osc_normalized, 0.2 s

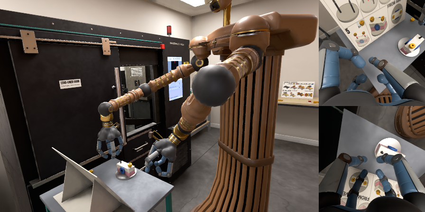R 749 -78 991, -1 0 -100, -27 96 1, 46, tips 0 -33 179, 33 0 179, 0 33 179, -33 0 179. L 567 182 1009, 71 -1 -71, 48 -72 50, 14, tips 0 0 178, 34 0 132, 0 -34 132, -34 0 132. Base. Camera 665 937 1492, -22 -95 -22, -97 23 -5

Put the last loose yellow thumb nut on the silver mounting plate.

[0.241, -0.157, -0.005, -0.002, 0.004, -0.073, 0.53, 0.000, 0.000, 0.000, 0.000, 0.000, 0.000, 0.000, 0.000, 0.000, 0.000, 0.000, 0.000, 0.000, 0.000, 0.000, 0.000, 0.000, 0.000, 0.85, 0.000, 0.000, 0.000, 0.000, 0.000, 0.000, 0.000, 0.000, 0.000, 0.000, 0.000, 0.000, 0.000, 0.000, 0.000]
